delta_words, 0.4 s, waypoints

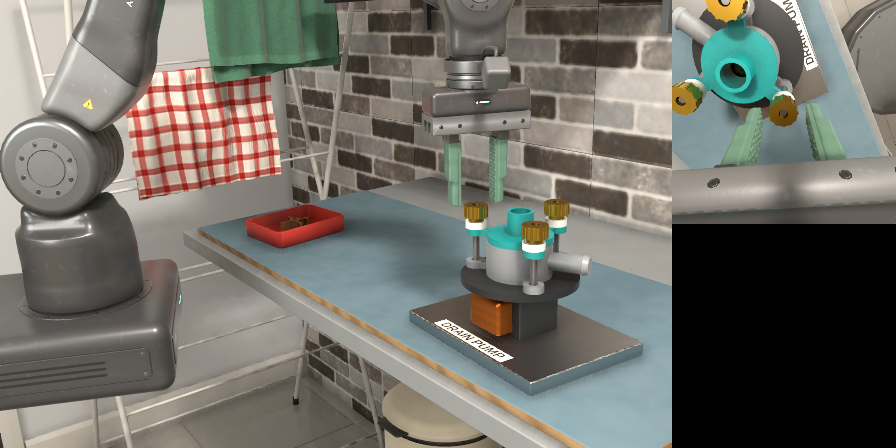R 147 227 837, 0 100 0, -99 0 -15, 38. Camera 408, -2 29 96, 100 6 0

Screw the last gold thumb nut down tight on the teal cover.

R right 1 down 17 tipaway 0
